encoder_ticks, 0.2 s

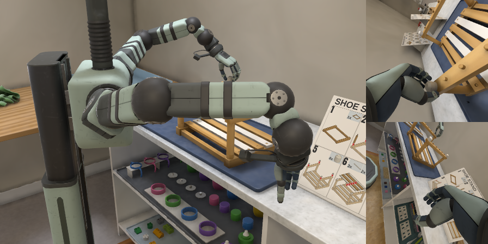R joints 141 58 30 64 65 -62 -144, 468 -452 175, -1 1 -100, 43 90 0, 42, tips 13 12 105, 18 66 105, 3 66 105, -11 67 102. L joints 129 71 69 92 61 -18 -111, 532 372 202, 21 11 -97, -69 72 -7, 29, tips 13 -18 104, 18 -60 105, 4 -60 105, -10 -56 102. Torso joints 677. Base. Camera 186 -1139 634, 9 92 -38, 99 -10 -2
3652,2712,2384,2781,2791,1347,405,42,13,12,105,18,66,105,3,66,105,-11,67,102,3511,2855,2832,3094,2743,1845,788,29,13,-18,104,18,-60,105,4,-60,105,-10,-56,102,677,0,0,2048

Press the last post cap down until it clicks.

3652,2712,2384,2781,2791,1347,405,42,13,12,105,18,67,105,3,66,105,-11,67,102,3514,2853,2832,3092,2745,1843,788,30,13,-18,104,18,-60,105,4,-61,105,-10,-61,102,677,0,0,2048
